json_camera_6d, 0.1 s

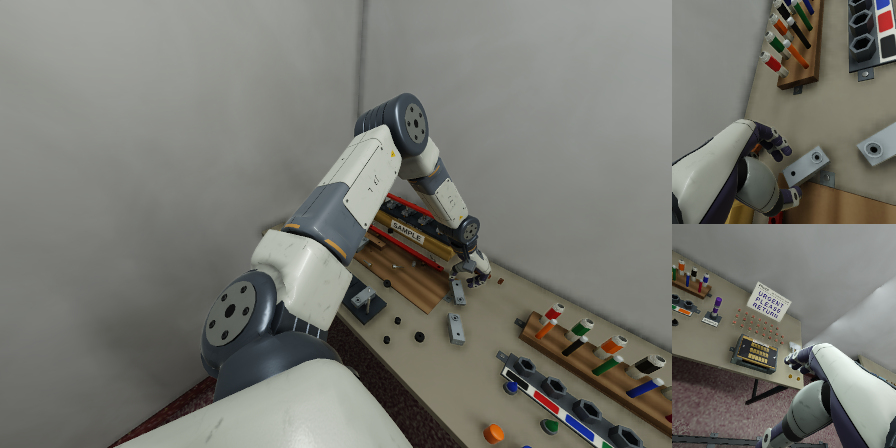R 463 396 -242, 0 81 59, 92 -23 32, 96, tips 15 -12 123, 21 106 124, 4 106 125, -13 107 122, -28 104 102. L 383 171 683, -11 69 71, -98 -21 5, 40, tips 15 -19 125, 24 -75 126, 6 -75 125, -10 -41 66, -22 -39 60. Base. Head 67 36. Camera 610, 0 -81 -59
{"right": {"position": [0.463, 0.396, -0.242], "rotation": [-0.396, -0.541, 0.742, 0.918, -0.234, 0.320], "gripper": 0.096, "thumb": [0.015, -0.012, 0.123], "index": [0.021, 0.106, 0.124], "middle": [0.004, 0.106, 0.125], "ring": [-0.013, 0.107, 0.122], "little": [-0.028, 0.104, 0.102]}, "left": {"position": [0.383, 0.171, 0.683], "rotation": [-0.182, 0.692, -0.699, -0.977, -0.206, 0.050], "gripper": 0.040, "thumb": [0.015, -0.019, 0.125], "index": [0.024, -0.075, 0.126], "middle": [0.006, -0.075, 0.125], "ring": [-0.010, -0.041, 0.066], "little": [-0.022, -0.039, 0.060]}, "base": [0.000, 0.000, 0.000], "head": [1.164, 0.630]}

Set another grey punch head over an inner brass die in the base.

{"right": {"position": [0.463, 0.397, -0.242], "rotation": [-0.396, -0.542, 0.741, 0.918, -0.233, 0.320], "gripper": 0.096, "thumb": [0.015, -0.012, 0.123], "index": [0.021, 0.106, 0.124], "middle": [0.004, 0.106, 0.125], "ring": [-0.013, 0.107, 0.122], "little": [-0.028, 0.104, 0.102]}, "left": {"position": [0.393, 0.181, 0.692], "rotation": [-0.160, 0.699, -0.697, -0.980, -0.195, 0.029], "gripper": 0.040, "thumb": [0.015, -0.019, 0.125], "index": [0.024, -0.075, 0.126], "middle": [0.006, -0.074, 0.125], "ring": [-0.010, -0.041, 0.066], "little": [-0.022, -0.039, 0.060]}, "base": [0.000, 0.000, 0.000], "head": [1.163, 0.630]}
